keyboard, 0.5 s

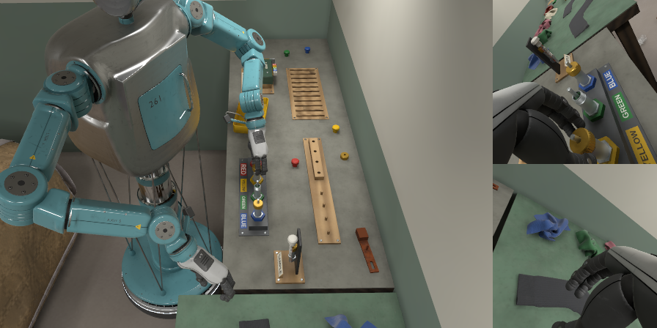R -85 937 525, 0 100 0, 87 0 -50, 42, tips 15 18 124, 24 75 126, 7 76 125. L 26 1044 1032, -1 100 1, -32 -1 95, 32, tips 15 -23 124, 24 -70 126, 6 -70 126. Base. Camera 1139, -1 71 71, 100 1 0

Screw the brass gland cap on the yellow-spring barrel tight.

L> d1 q62
